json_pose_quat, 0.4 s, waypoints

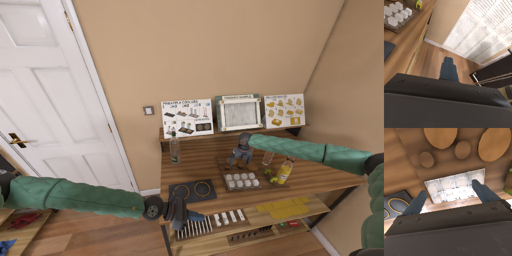R 701 -490 127, 0 0 -100, -14 -99 0, 110. L 406 -123 192, -23 -91 -35, -94 12 31, 0. Base. Camera 151 -24 801, 83 -19 -52, -22 -97 0
{"right": {"position": [0.701, -0.490, 0.127], "rotation": [0.001, -0.997, 0.072, 0.001], "gripper": 0.110}, "left": {"position": [0.406, -0.123, 0.192], "rotation": [0.504, 0.605, -0.554, 0.271], "gripper": 0.000}, "base": [0.000, 0.000, 0.000]}

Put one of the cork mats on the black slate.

{"right": {"position": [0.829, -0.518, 0.067], "gripper": 0.102}}
